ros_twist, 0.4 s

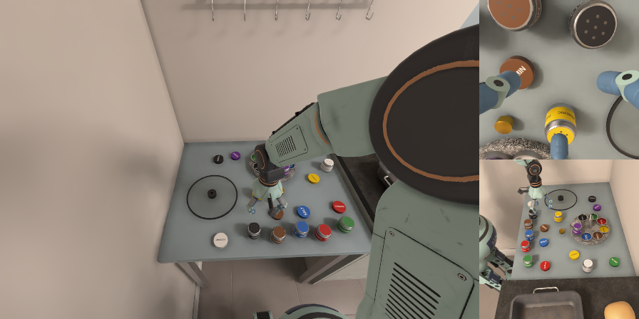R 365 111 111, 1 -1 -100, 48 87 0, 75, tips 0 -45 147, 39 23 147, -40 23 147. Base. Camera 50 208 692, 68 -2 -74, -3 -100 0

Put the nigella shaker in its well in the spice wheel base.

twist: {linear: {x: -0.132, y: 0.078, z: -0.054}, angular: {x: 0.00, y: -0.01, z: -0.30}}
gripper: {position: 0.075}
thumb: {thumb_x: 0.000, thumb_y: 0.000, thumb_z: 0.000}
index: {index_x: 0.000, index_y: 0.000, index_z: 0.000}
middle: {middle_x: 0.000, middle_y: 0.000, middle_z: 0.000}
cmd_vel: {linear: {x: 0.000, y: 0.000}, angular: {z: 0.000}}
